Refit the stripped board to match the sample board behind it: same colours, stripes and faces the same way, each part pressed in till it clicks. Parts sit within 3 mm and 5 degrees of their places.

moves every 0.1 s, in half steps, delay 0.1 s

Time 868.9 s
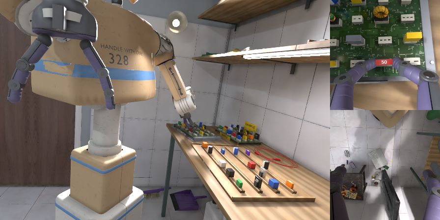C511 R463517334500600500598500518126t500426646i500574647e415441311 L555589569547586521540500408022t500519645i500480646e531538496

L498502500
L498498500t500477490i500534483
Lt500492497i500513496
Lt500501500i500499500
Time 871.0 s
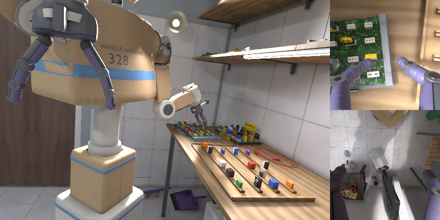C511 R464517334500600500598500518126t500426646i500574647e415441311 L571577549548586517533501406040t500529646i500472646e505548499

L550498399498512498500
L542500395498512498500
L532502393498512498500
L524504392500512498500
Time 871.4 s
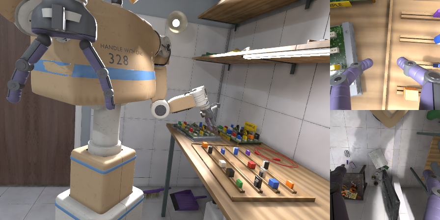C511 R463517334500600500598500518126t500426646i500574647e415441311 L582577527549586514526501403040t500529646i500472646e501549501

L518504390498512498500
L510504406498510498500e513492538
L508502422498508498500e517490534
L505500444498506500500e516492522
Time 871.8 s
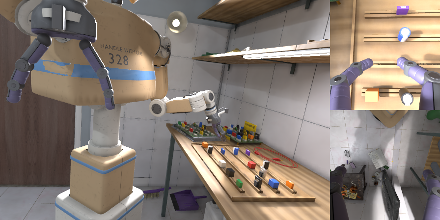C511 R463517334500600500598500518126t500426646i500574647e415441311 L586580505551586510519501402040t500529646i500472646e502547511

L501498464e514496506
Le506500498
hold
hold
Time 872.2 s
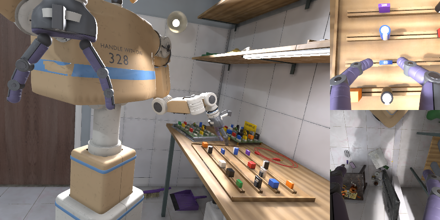C511 R463517334500600500598500518126t500426646i500574647e415441311 L587580497551586509516500401040t500529646i500472646e505546515

L500496500500502500500
L500498500t500499500
L502506500500500498500t500495499i500507499
L502518502t500499500i500501500
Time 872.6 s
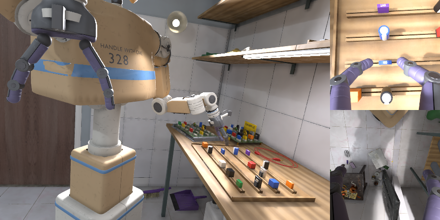C511 R463517334500600500598500518126t500426646i500574647e415441311 L587580496551586508515500401040t500528646i500472646e504546514

L500536502t500494498i500509498
L496548502t500501501i500498501
L494544502i500498501
L496528502t500503501
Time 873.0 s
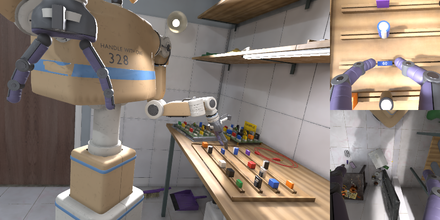C511 R463517334500600500598500518126t500426646i500574647e415441311 L587587496551586508515500401030t500524645i500477645e496549495

L498514502
hold
hold
L500498502t500495500i500505500
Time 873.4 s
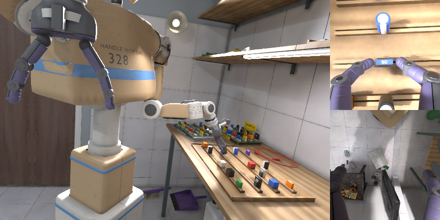C511 R463517334500600500598500518126t500426646i500574647e415441311 L587591496551586508516500401036t500527646i500474647e493549489

hold
Lt500495500i500505500
Lt500495500i500505500
Lt500499500i500502500
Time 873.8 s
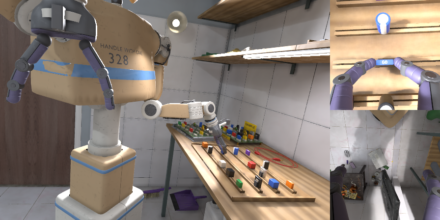C511 R463517334500600500598500518126t500426646i500574647e415441311 L587591496551585508516500401027t500522646i500478647e493549489

Lt500488495i500519493
Lt500477489i500534482
Lt500471485i500541476
L498496502
L500486502t500471485i500542475
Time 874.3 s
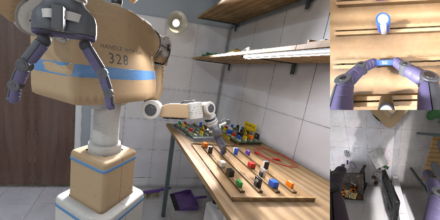C511 R463517334500600500598500518126t500426646i500574647e415441311 L587591496551585508516500401022t500519645i500480646e493549489

L500472502t500471485i500543474
L500454504
L502440504
L498442514
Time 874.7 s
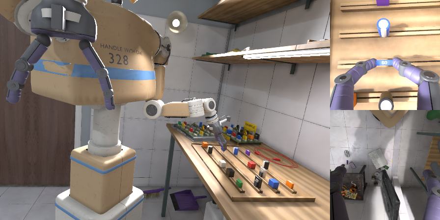C511 R463517334500600500598500518126t500426646i500574647e415441311 L587586496552585508516500401022t500519645i500480646e497549497

L493454530498498502500e555462629
L489466554498494504500e507480570
L488478578498492502500e466504499
L484486594500490500500e453520459
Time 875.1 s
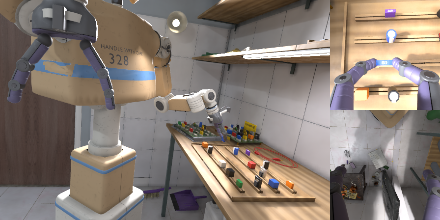C511 R463517334500600500598500518126t500426646i500574647e415441311 L586576503551585509518500402022t500519645i500480646e506543522

L476492600500488500500e463518453
L468494605502488500500e475514454
L460498603502488500500e483510456
L450502599502486500500e487508460
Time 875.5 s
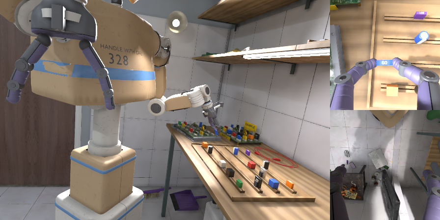C511 R463517334500600500598500518126t500426646i500574647e415441311 L582574522550586512524499403022t500519645i500480646e498547512

L442502593502486500500e491506462
L432504587502486502500e495504456
L428506577502488502500e499502462
L429506567502490502500e502502476
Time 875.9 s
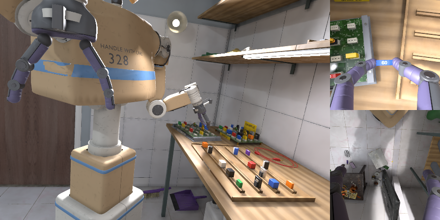C511 R463517334500600500598500518126t500426646i500574647e415441311 L570574542549585516533499406022t500519645i500480646e497549502

L441506555502490500500
L455504541502492502500
L469504527502494502500e506500490
L482502516e508500488
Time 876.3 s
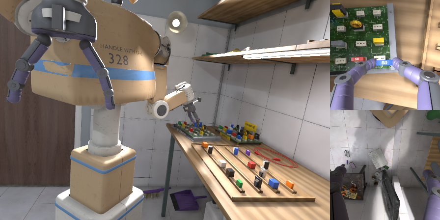C511 R463517334500600500598500518126t500426646i500574647e415441311 L558575553548585520539499408022t500519645i500480646e498549498

Le506500492
hold
hold
L506500504
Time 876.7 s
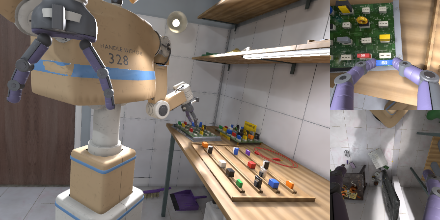C511 R463517334500600500598500518126t500426646i500574647e415441311 L556576555548585521540500408022t500519645i500480646e499549496

L514504508
L522514512
L524524514
L516534510500498500500
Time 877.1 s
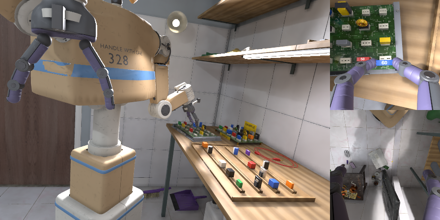C511 R463517334500600500598500518126t500426646i500574647e415441311 L558577556547586521540500408022t500519645i500480646e504548496

L506538504
L500534500
L498524498
L496518500
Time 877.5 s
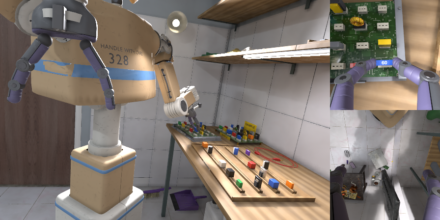C511 R464517334500600500598500518126t500426646i500574647e415441311 L561585557548585521540500408022t500519645i500480646e522542487

L498516502
L498516502
L500518500
L500518500
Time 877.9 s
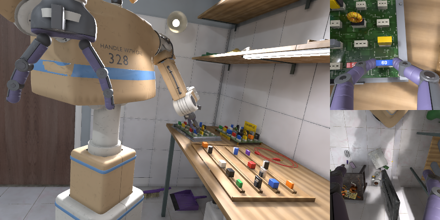C511 R463517334500600500598500518126t500426646i500574647e415441311 L561588557548585521540500409022t500519645i500480646e531537484

L502516502498500502500
hold
hold
L500504502
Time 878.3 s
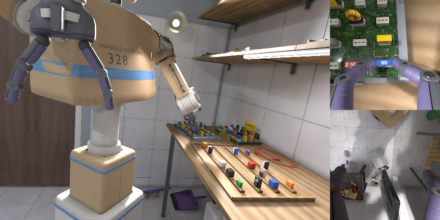C511 R463517334500600500598500518126t500426646i500574647e416441311 L561589557547585522540501409022t500519645i500480646e534535483

L498498502
L498496502
hold
hold
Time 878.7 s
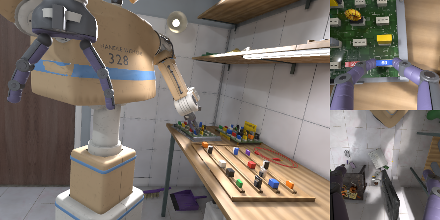C511 R464517334500600500598500518126t500426646i500574647e415441311 L561589557547586521540501409022t500519645i500480646e531537484

Lt500477490i500534483
Lt500492497i500513496
Lt500501500i500499500
Lt500503500i500497500
L500498500t500503500i500497500
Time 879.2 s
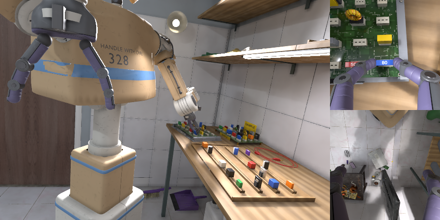C511 R463517334500600500598500518126t500426646i500574647e415441311 L561589557547586521540500409025t500521645i500479646e531537484

hold
Li500498500
hold
L498498502i500498500
L498486504
L498472504i500498500
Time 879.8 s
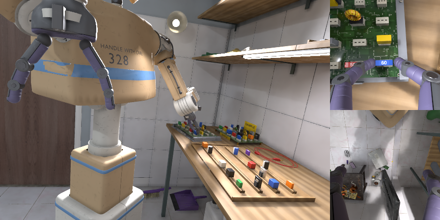C511 R463517334500600500598500518126t500426646i500574647e415441311 L561589557547586521540500409029t500523645i500477646e530537484

L500454502
L504442494t500503500i500497500e373550565
L513452474498506498500t500504501e401528550
L527468455498510498500
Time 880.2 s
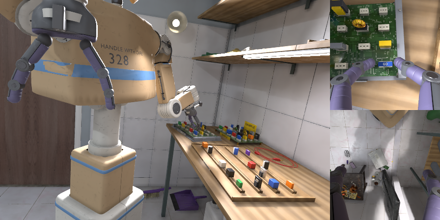C511 R463517334500600500598500518126t500426646i500574647e415441311 L561581557546586522541501409032t500524645i500475646e510547494

L543482437500512498500
L546492421500514498500t500501500
L538498407498518498500t500501500
L522502402498518496500
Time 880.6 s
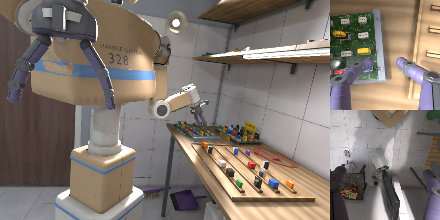C511 R464517334500600500598500518126t500426646i500574647e416441311 L569577544548586518534501406037t500527646i500473646e499549498

L502504402500516498500
L486506402500516498500
L476506418498516498500
L477504432498512498500
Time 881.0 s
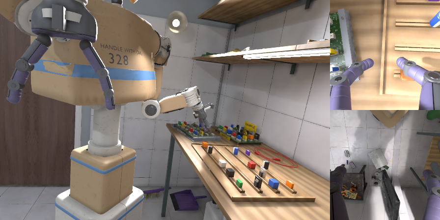C511 R463517334500600500598500518126t500426646i500574647e415441311 L571579523550586512522501403038t500528646i500473646e489549496

L483502456498508500500
L487502474498506500500
L496498490
hold
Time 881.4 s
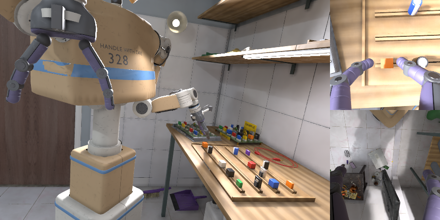C511 R463517334500600500598500518126t500426646i500574647e415441311 L567580513551586508516500401038t500528646i500473646e481548494

hold
hold
hold
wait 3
L504496494e495500554
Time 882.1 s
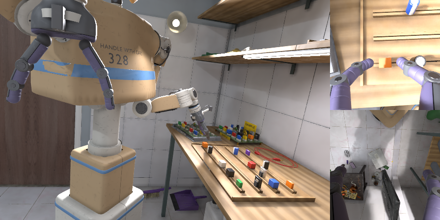C511 R463517334500600500598500518126t500426646i500574647e415441311 L567580512551586508515500401038t500528646i500473646e481548494

L508494480e494494608
L507494464500500498500e513476668
L507494450e558448697
L503496442498502502500
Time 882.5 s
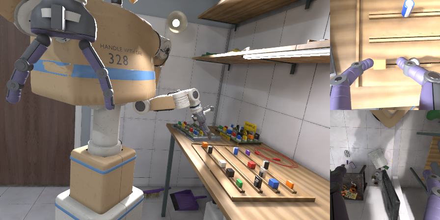C511 R463517334500600500598500518126t500426646i500574647e415441311 L569579508552585509516500401038t500528646i500473646e481546514

L503496430
L502494418
L504492410
L506492398
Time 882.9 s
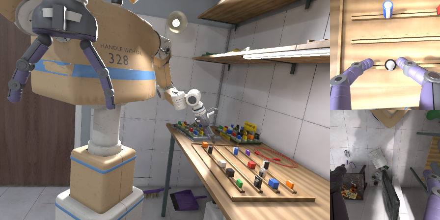C511 R464517334500600500598500518126t500426646i500574647e415441311 L571579494552585509516501401038t500528646i500473646e511529544

L506496392
L508498392
L510500400
L508500414498500502500
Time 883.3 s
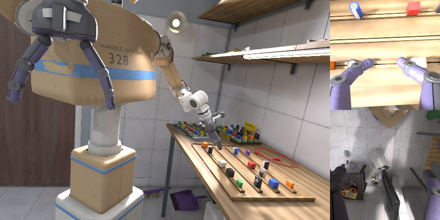C511 R463517334500600500598500518126t500426646i500574647e415441311 L573579473552585509516501401038t500528646i500473646e527530532

L505500438
L503500458
L502500478
L500498492
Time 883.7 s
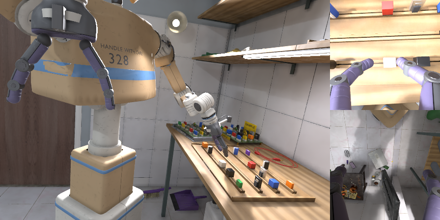C511 R463517334500600500598500518126t500426646i500574647e415441311 L575580459551586509516501401038t500528646i500473646e532534519

hold
hold
L500508502t500498500i500502500
L500522500t500493498i500509498
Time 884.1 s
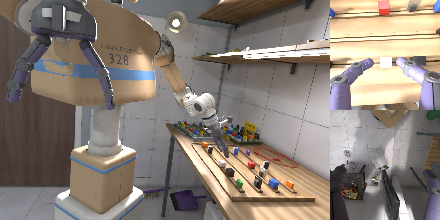C511 R463517334500600500598500518126t500426646i500574647e415441311 L575580457551586508516500401038t500528646i500473646e532534518

L498538502t500497499i500504499
L498546502t500501501i500499501
L498538500t500503501
L498526500
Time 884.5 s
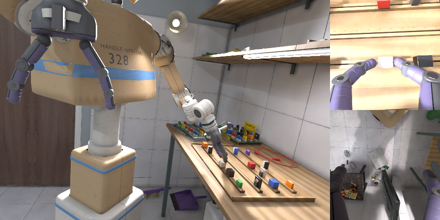C511 R463517334500600500598500518126t500426646i500574647e415441311 L576588457551586508516500401030t500524645i500478645e529536517

Lt500501500
hold
hold
L498498502t500495500i500505500
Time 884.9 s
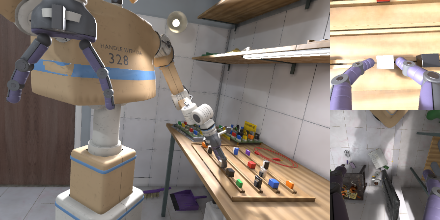C511 R463517334500600500598500518126t500426646i500574647e415441311 L576591457551586508516500401035t500526646i500474647e528537516

hold
Lt500495500i500505500
Lt500495500i500505500
Lt500499500i500501500
Lt500488496i500518493
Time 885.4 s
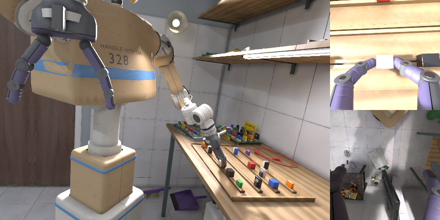C511 R463517334500600500598500518126t500426646i500574647e415441311 L575591457551586508516500401025t500521646i500479647e528537517

Lt500478490i500534483
Lt500471485i500541475
L500496502i500539477
L500484502t500472486i500540477
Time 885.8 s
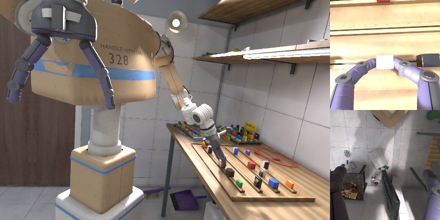C511 R463517334500600500598500518126t500426646i500574647e415441311 L576591457551586508516500401021t500519645i500481646e528537517

L498468500t500471485i500541475
L498446502i500542475
L500432508
L502438524
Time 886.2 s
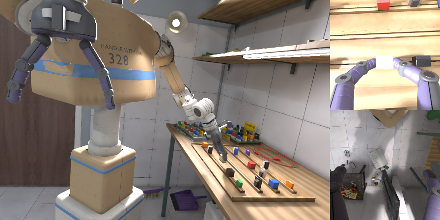C511 R463517334500600500598500518126t500426646i500574647e415441311 L575583457551586508515500401021t500519645i500481646e530535517

L507454546500498500500
L509474574500496500500
L512486598500494500500
L514492610502494500500
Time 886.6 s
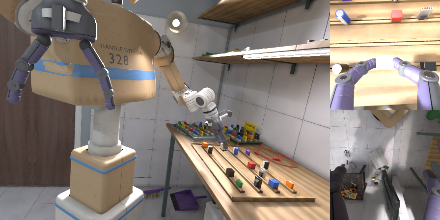C511 R463517334500600500598500518126t500426646i500574647e415441311 L577575469551586508517499401021t500519645i500481646e529533525

L514494608502494500500
L514494612500494498500
L510494610500494498500
L506494612502492498500
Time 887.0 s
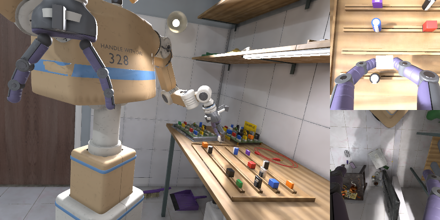C511 R463517334500600500598500518126t500426646i500574647e415441311 L580574492550586509520499402021t500519645i500481646e515534535

L504496616504492498500
L498496618504492498500
L492498618504492498500
L486500618504492500500
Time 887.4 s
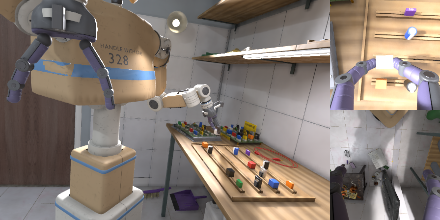C511 R463517334500600500598500518126t500426646i500574647e415441311 L580572516550586511525498403021t500519645i500481646e497543525

L480504614504492500500
L474504613504492500500
L468506611502492502500
L462506607502494502500
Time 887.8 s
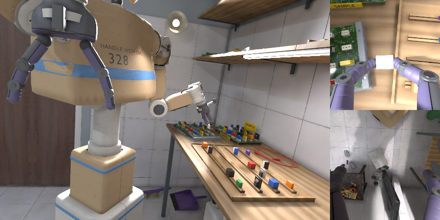C511 R463517334500600500598500518126t500426646i500574647e415441311 L576573539550585514529499404021t500519645i500481646e499548506

L458504607502494500500
L454504603502492500500
L452504599502492502500
L448506599500494502500
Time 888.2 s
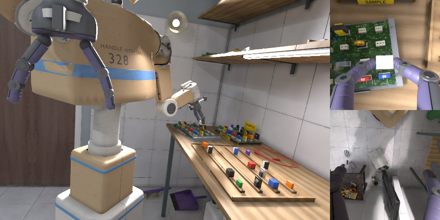C511 R463517334500600500598500518126t500426646i500574647e415441311 L567574561549585517533499406021t500519645i500481646e509547504

L446506597500494502500
L444506593500494502500
L444504591500494502500
L448502581500494500500
